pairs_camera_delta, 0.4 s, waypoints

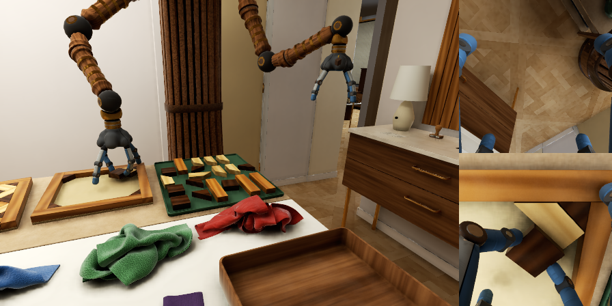R -457 71 1081, -1 95 32, 92 13 -37, 54, tips 0 -37 178, 116 0 177, 0 36 178, -116 0 177. L 463 -257 1172, -1 95 32, -90 13 -41, 195, tips 0 110 179, 110 0 179, 0 -110 179, -110 0 179. Base. Camera 466, 1 -95 -32

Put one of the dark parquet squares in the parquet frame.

R: position x=+0 y=-3 z=-1 grip=+5 thumb thumb_x=+0 thumb_y=-3 thumb_z=+0 index index_x=+0 index_y=+0 index_z=+0 middle middle_x=+0 middle_y=+3 middle_z=+0 ring ring_x=+0 ring_y=+0 ring_z=+0 | L: position x=+0 y=+0 z=+0 rotation rx=+0.0 ry=+0.0 rz=+0.1 | base forward=+0 left=+0 turn_left=+0.0
